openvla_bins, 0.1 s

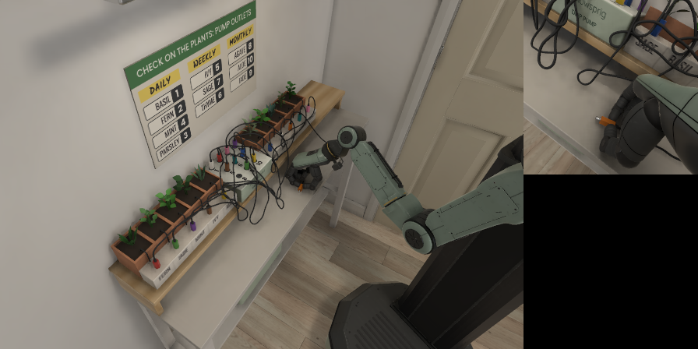R 137 46 1191, -9 82 57, -91 -30 28, 0, tips 22 41 127, 25 67 129, 8 52 85, -13 48 76. Base. Camera 884, 0 -70 -72

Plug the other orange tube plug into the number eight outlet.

128 126 126 128 128 128 0 128 128 128 128 128 128 128 128 127 128 128 127 128 128 128
